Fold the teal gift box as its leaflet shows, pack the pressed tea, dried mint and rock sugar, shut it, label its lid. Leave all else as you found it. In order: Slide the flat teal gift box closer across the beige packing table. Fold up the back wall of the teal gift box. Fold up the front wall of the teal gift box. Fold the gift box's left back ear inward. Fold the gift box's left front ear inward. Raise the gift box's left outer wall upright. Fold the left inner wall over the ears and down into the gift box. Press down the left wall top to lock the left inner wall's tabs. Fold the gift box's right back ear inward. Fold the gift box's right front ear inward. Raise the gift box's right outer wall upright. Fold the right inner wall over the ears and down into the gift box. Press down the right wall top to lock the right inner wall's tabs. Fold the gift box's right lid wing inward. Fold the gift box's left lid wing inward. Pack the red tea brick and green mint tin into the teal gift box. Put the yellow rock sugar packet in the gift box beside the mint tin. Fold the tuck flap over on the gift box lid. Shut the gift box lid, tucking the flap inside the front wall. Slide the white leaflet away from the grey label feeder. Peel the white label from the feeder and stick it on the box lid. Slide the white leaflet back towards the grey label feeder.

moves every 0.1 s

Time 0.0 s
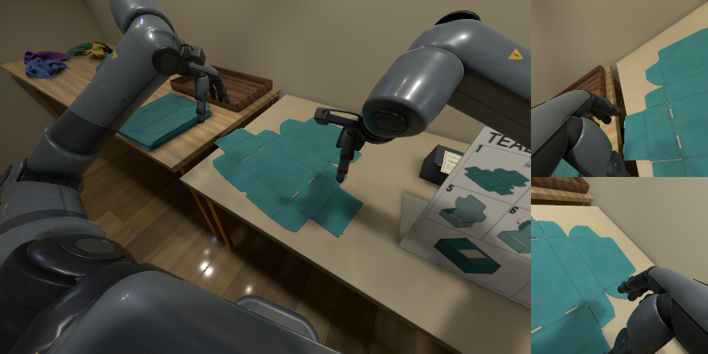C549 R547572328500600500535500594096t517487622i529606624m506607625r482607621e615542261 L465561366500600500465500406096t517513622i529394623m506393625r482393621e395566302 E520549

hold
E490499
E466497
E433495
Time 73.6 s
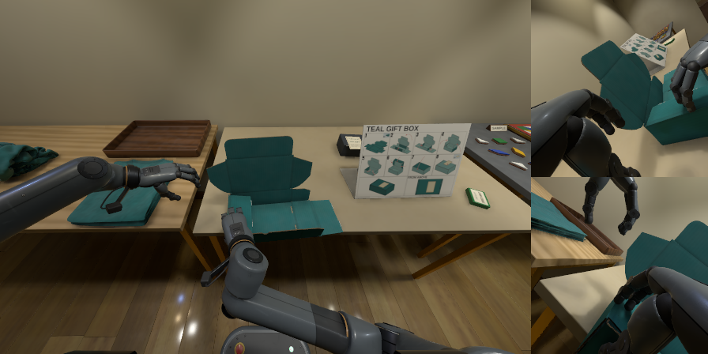C545 R474632321488592538472460587057t517511624i527584625m506586625r484582621e566625249 L438610341531593520420537452058t517491624i527417625m506416624r484416621e372561242 E500545

Ri500496500m500492500 L510517456496510507500t500499500i500501500m500501500r500501500
Rm500491500 L521517470496510507500t500497500i500502500
L534516490496509506500t500499500i500501500
Rm500490500 L543514505497508505500
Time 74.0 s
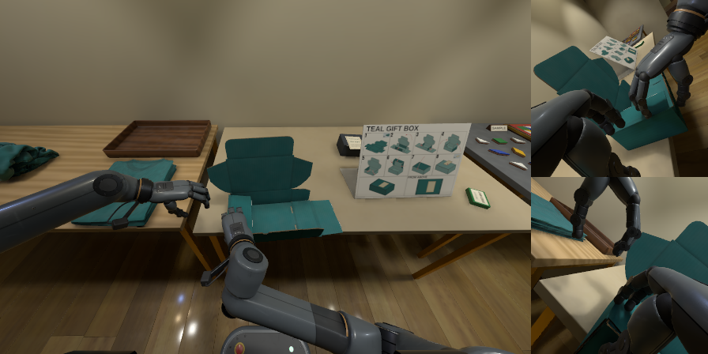C545 R474631321488592538472460587056t517511624i527584625m506585625r484582621e566625249 L448617331524596511411526462056t517489624i527418625m506417625r484417621e372556242 E500545

Ri500496500m500490499 L549513512497507505500i500499500
Ri500496500m500490499 L551513513498506505500
Rm500490499 L550514513498506504500
Rm500489499 L540521511499505503500
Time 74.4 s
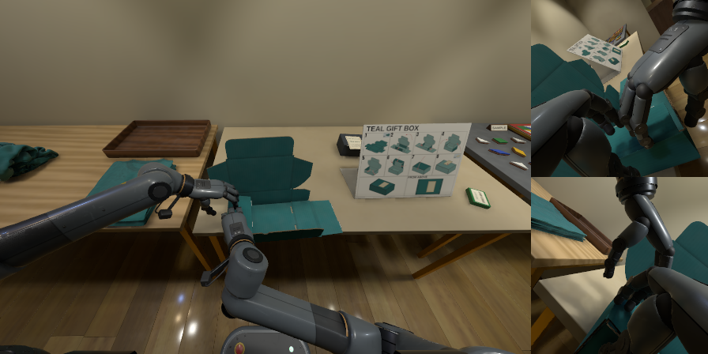C545 R474631321487592538472460587056t517511624i527583625m506585625r484582621e566625249 L467622334519598506407520469056t517490624i527417625m506417625r484417621e377571259 E500545

Ri500496499m500489498 L527530510t500499500i500501500m500501500r500501500
L514531507499500503500t500496500i500502500r500502500
Ri500496500m500489498 L506526503498500506500t500499500i500501500r500501500
L502518501498500507500t500498500i500502500r500503500
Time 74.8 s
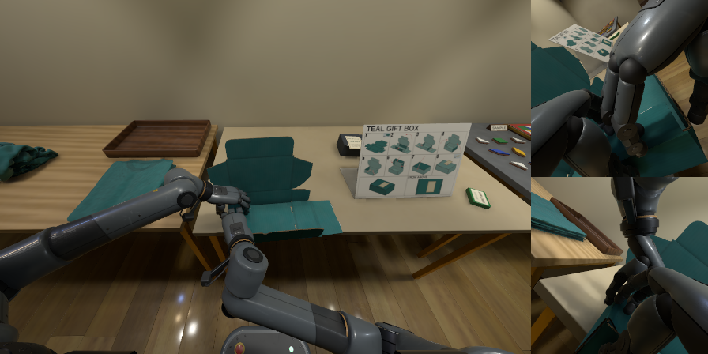C545 R474631321488592538472460587053t517511624i527584624m506578624r484582621e566625249 L475633337513599504405513472054t517488624i527418625m506418624r484418621e384580267 E500545

L500512501498499507500t501486499i499508500m500504500r500505500
Ri499493500m500505501 L498508501498499507500t501491499i500504500m500503500
Ri499492500m500508501 L498508501497500507500t501494500r500501500
Rm500508501 L499506501t501495500i500500499m500502500r500502500
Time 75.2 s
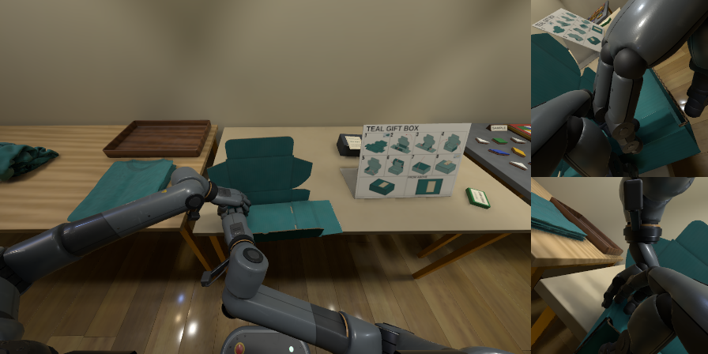C545 R474632321487592538472460587054t517511624i527585624m506580624r484582621e566625249 L474637337501600501404502471047t517485623i526423625m506420624r485421621e386581270 E500545

Ri499491500 L499504501499500502500t501492500i500504500m500504500
Lt501490499
Ri499490500 Lt501489499i500505500m500505500r500502500
Lt501488498i500505499m500506499r500502499
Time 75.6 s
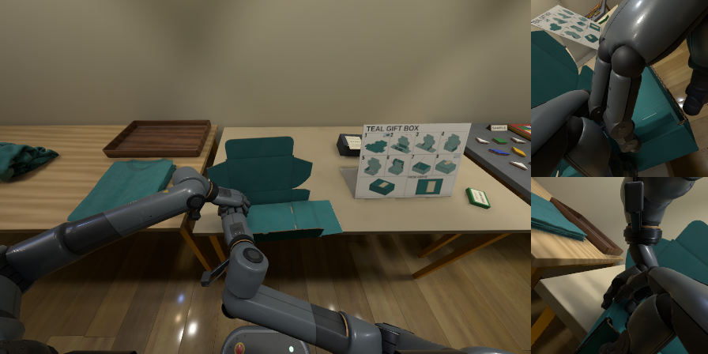C545 R474631321487592538472460587055t517512624i527585624m506583624r484582621e566625249 L474637337500600501404500471042t517482624i526427624m506422625r485422621e386581271 E500545

Ri499489500 Lt501487498i500505499m500506499r500503499
Lt501485498i500504500m500506499
Ri499489500 Lt501489498i500501500m500504499r500501500
Ri499489500 Lt501492499i500499500
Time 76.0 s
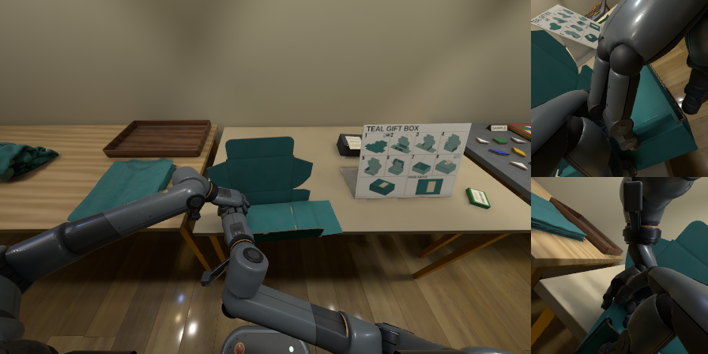C545 R474631321487592538473460587055t517511624i527584625m506583624r484582621e566625249 L474637337500600501404500471037t517481623i526430624m506425624r485424620e386581271 E500545

Lt500495499i500498500m500501500
R500500498i499488500 Lt500497500i500498500
R500486494i499490500r500499500e495499504 Lt500497500i500498500
R510477494497498498500t500506500i499493500m500494500r501494500e502498504 Lt500498500m500501500
